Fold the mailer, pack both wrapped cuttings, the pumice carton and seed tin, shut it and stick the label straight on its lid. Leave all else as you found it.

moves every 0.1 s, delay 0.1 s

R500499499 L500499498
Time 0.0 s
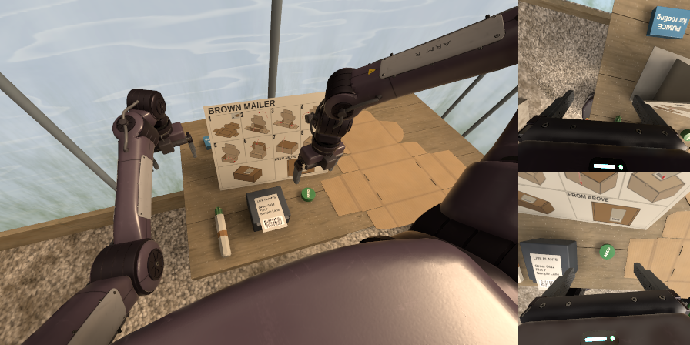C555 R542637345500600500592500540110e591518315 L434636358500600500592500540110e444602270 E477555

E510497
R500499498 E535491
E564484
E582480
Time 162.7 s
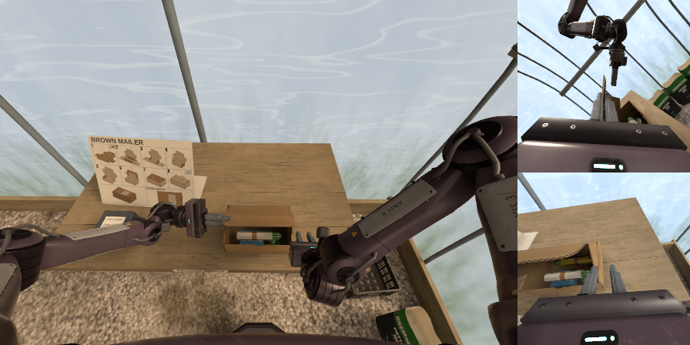C549 R537656323500563578600502499022e586553308 L479645329598490485500582442002e396590281 E500549

R508497498493497496500e506486497 L501501498506500500500
R508499497492497497500e512486495 L501501498506500500500
R508500496491497497500e534495482 L501501498506500500500
R507498498492496497500e548503472 L501501498506500500500
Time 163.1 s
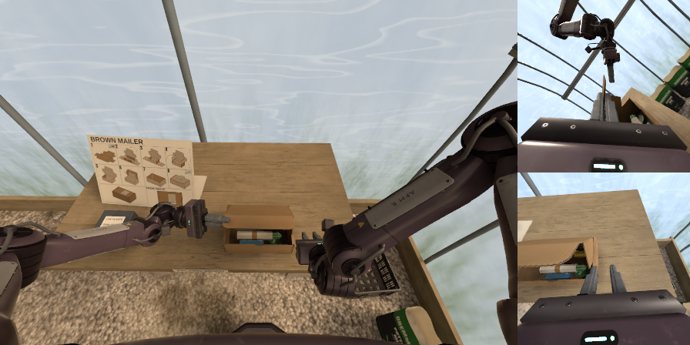C550 R540655322500573569600496504022e594549303 L479646328598491484500586450002e397589281 E500549

R507497499493495498500e538502475 L501501498506500500500
R509496497489492496500e533501474 L502502497508500500500
R514494496481488493500e536502467 L501504496513500500500
R511491493477486492500e524502477 L500506495517500500500
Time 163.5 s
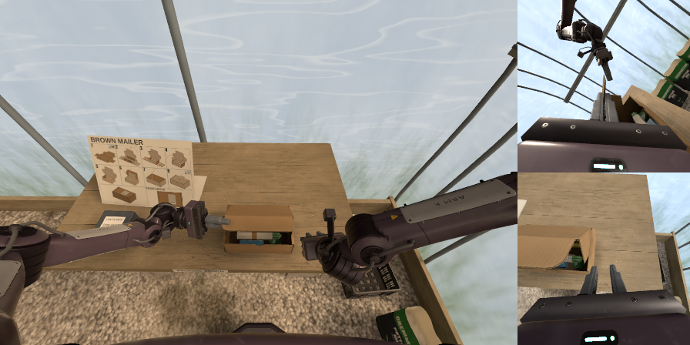C549 R544653322497584554598492517022e611550290 L479648327598493483500592460002e397589282 E500549

R498490489478485492500e501503499 L500507496518500500500
R485490488480484493500e485499516 L500507497518500500500
R480489488481484493500e476494523 L500507497518500500500
R473490489482479493500e466490529 L500509496522500500500
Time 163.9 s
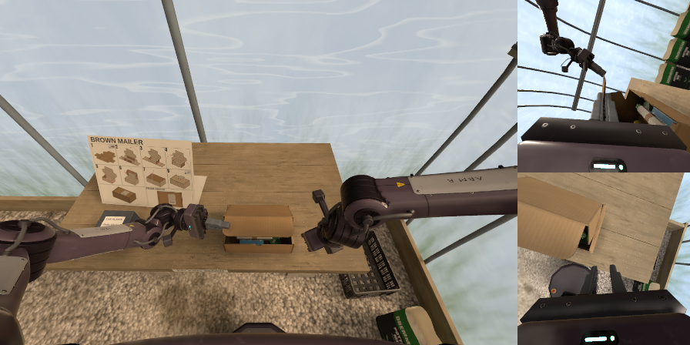C549 R540649317498597525590491543022e608549294 L479651326598497481500599486002e398589284 E500549

R461493491484472494500 L500513495530500499500
R452496496491468494529 L500516496535500499500
R448499500501466495500 L500517498537500500500
R454500502508470496500e450496521 L500515499533500500500
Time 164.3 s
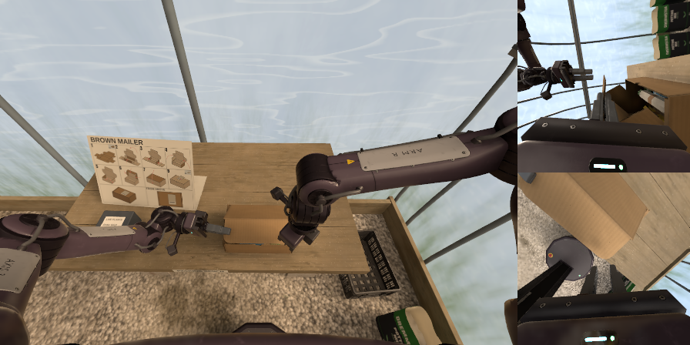C550 R520647315500599511559491581024e586547307 L479658325598506483501594535002e403589288 E500549

R466499503512478497500 L500510500525500500500
R480499503511487498500 L501505500516500500500
R493499500505495499500 L501502499507500500500
R500499499501499500500
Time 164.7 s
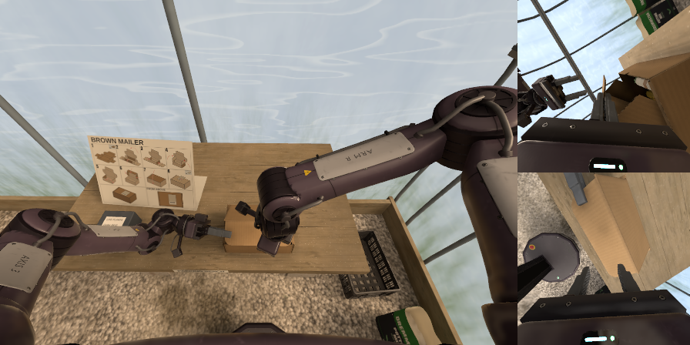C549 R510647317500597524538478590051e574546311 L479662326598510485501582557002e405589289 E500549

hold
hold
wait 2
R502500499 L501499497
hold
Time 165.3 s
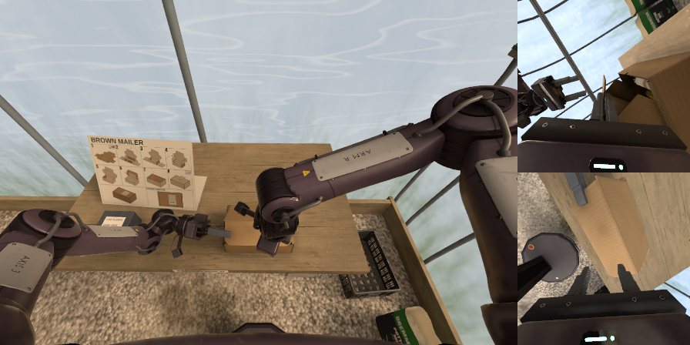C550 R510647317500597524538478590051e574546311 L479662325598510485501582557002e405589289 E500549

R502499499
hold
hold
R490499500506493498500 L501502499509500500500
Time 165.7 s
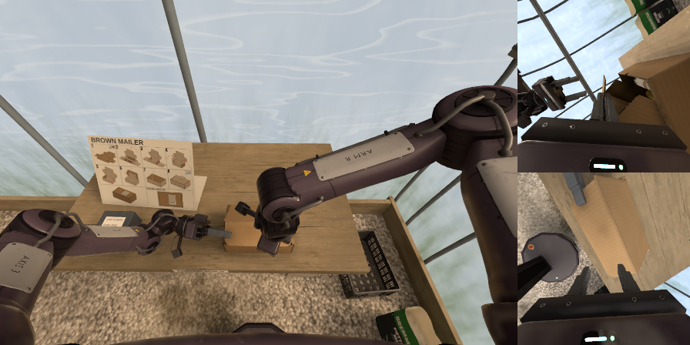C550 R510647317500597524538478590051e574546311 L479662325598510485501582557002e405589289 E500549

R480499502512486496500 L501505500516500500500
R481499503515485494500 L501505501517500500500e502503502
R487498504516485492500 L501504501515500500500e500501501
R491497503517485491500e457492500 L501503502514500500500e499503499
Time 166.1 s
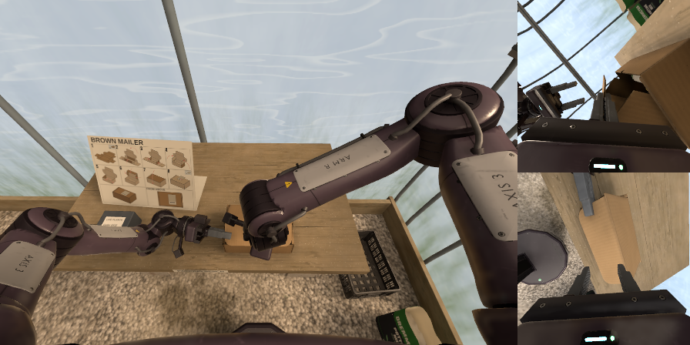C550 R503646319501590544515456589051e559545312 L479664326598513487501567574002e406589290 E500549

R493501505516487492500e457492497 L501503501514500500500
R496519516510493495500e477506498 L501501500509500500500
R499536526e496520501
R502536525
